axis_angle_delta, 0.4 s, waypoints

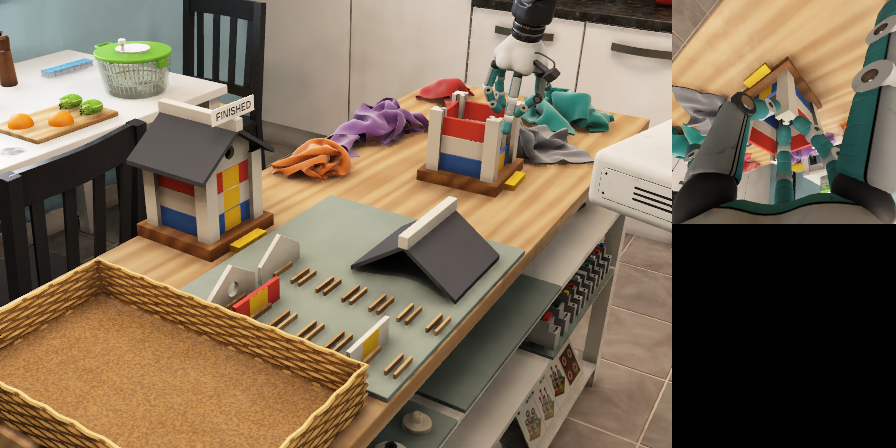R 551 -132 194, 18 -6 -98, 94 29 16, 23, tips 0 -20 146, 112 -36 130, 12 16 146, -11 16 146, -113 -37 129. Base. Camera -343 1144 696, 66 -60 -45, -67 -74 1

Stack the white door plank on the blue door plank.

position: -7.8 12.7 1.0; rotation: 0.73 0.68 -0.02 4.8; gripper: 2.3; index: 0.0 0.0 0.0; middle: 0.0 0.0 0.1; ring: 0.0 0.0 0.0; little: 0.0 0.0 0.0
base: 0.0 0.0 0.0
